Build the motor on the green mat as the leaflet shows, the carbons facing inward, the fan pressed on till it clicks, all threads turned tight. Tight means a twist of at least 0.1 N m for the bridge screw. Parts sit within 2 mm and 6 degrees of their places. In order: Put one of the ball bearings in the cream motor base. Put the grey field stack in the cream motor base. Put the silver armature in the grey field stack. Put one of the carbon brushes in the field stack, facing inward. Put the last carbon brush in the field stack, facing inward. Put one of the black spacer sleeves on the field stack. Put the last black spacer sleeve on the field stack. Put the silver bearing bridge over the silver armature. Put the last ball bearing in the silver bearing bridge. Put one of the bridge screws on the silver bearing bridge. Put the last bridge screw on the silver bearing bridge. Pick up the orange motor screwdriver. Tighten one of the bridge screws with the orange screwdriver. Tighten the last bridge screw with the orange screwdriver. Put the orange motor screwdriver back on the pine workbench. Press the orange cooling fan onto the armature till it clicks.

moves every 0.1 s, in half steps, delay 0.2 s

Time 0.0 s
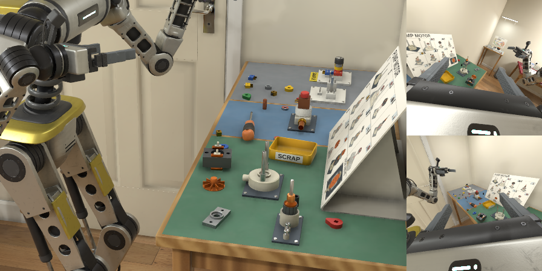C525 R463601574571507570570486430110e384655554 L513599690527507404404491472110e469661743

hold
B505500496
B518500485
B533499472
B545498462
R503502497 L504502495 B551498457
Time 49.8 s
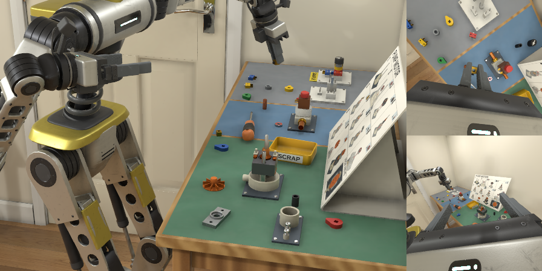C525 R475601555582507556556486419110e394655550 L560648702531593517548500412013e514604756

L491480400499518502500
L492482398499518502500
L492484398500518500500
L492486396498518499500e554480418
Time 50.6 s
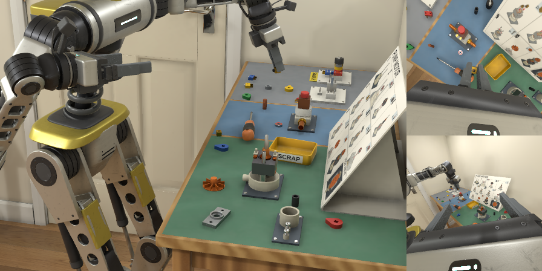C525 R475601555582507556556487419110e393655550 L556640657535593508522501402013e541599721

L491494397498518499500
L491498397498518499500
L492502396500518500500
L492506396500518500500
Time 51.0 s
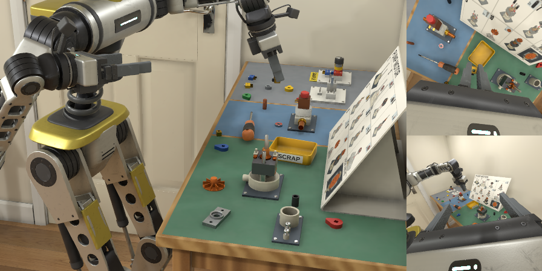C525 R475601555583507556556486419110e393654550 L554639634535593503507501400013e545595701

L491508397498520499500
L491512397497520500500
L491518400497518500500
L491532406498518499500
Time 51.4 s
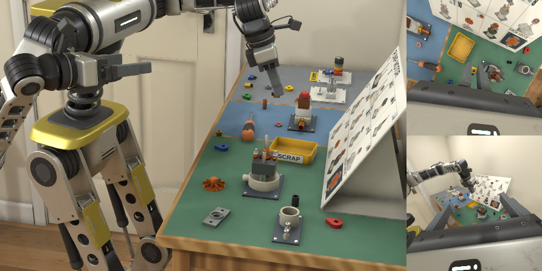C525 R475601555583507556556487419110e393654550 L552641608535594497491501400013e543596680

L492546414498516499500
L495556439500510500500
L499562473
L501554496497502500500
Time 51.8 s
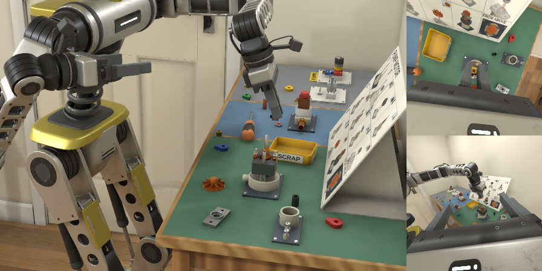C525 R475601555583507556556487419110e393654550 L550648590535594494481500402013e538600665

L500540503
L502524501500500500500
L500512500
L500506500
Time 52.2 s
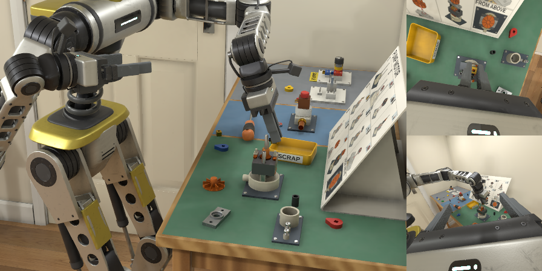C525 R475601555582507556557486419110e393654550 L550659589535594493480500402013e538605665

hold
hold
hold
hold
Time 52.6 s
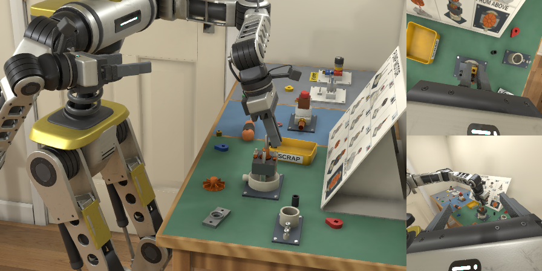C525 R475601555582507556557487419110e393654550 L550660589535594493480500402013e538605664

hold
L502502501
L504504501498498499500
L506506499
L503508500
L500510500
L500510500
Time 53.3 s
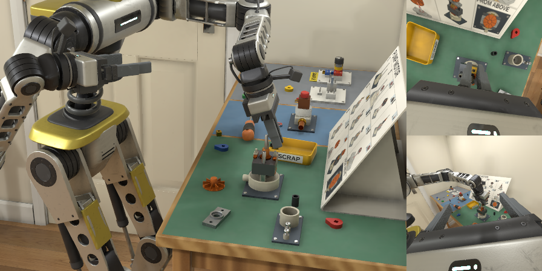C525 R475601555582507556557487419110e393654550 L551661589535593493480500402013e538606665

L500510500
L500510500
L500510500
L500510500
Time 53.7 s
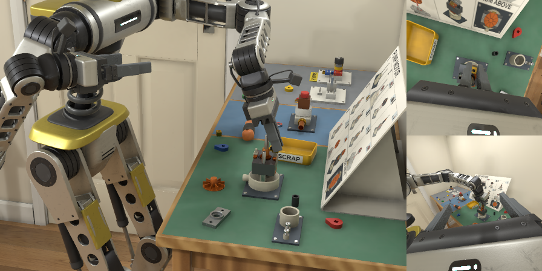C525 R475601555582507556557487419110e393654550 L551664589535593493480500402013e538607665

L500508500
hold
hold
L500502500500500500510
L500500500500500500509
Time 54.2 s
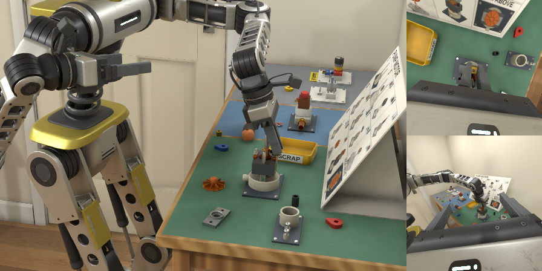C525 R474601555582507556557486419110e393654550 L551665589535593493480500402013e538608665

hold
L500496500
L500494500
L500490500
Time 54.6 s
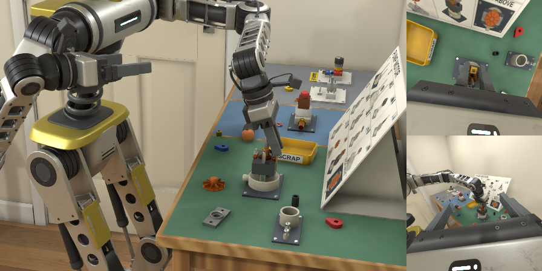C525 R475601555582507556557487419110e393654550 L551665589535593493480500402022e538608665

L500482500
L500478500500500500522
L500476500
L500476500
